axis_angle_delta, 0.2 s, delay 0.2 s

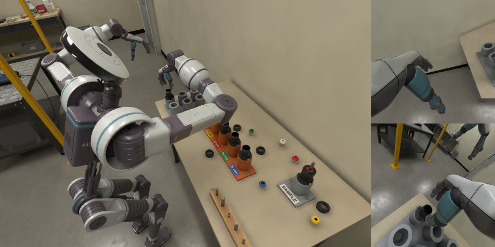R 592 284 196, 0 0 -100, 0 100 0, 62, tips 22 17 153, 34 99 154, 9 99 154. L 603 587 330, 0 0 -100, -100 0 0, 119, tips 22 14 152, 30 -130 154, 6 -130 154. Camera -47 -740 916, 44 59 -68, 74 -66 -10

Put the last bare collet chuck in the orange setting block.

right position: 0.0 0.0 -2.2; gripper: 5.2; thumb: 0.0 0.7 0.0; index: 0.0 -0.5 0.0; middle: 0.0 -0.4 0.0
left position: 0.0 0.0 0.0
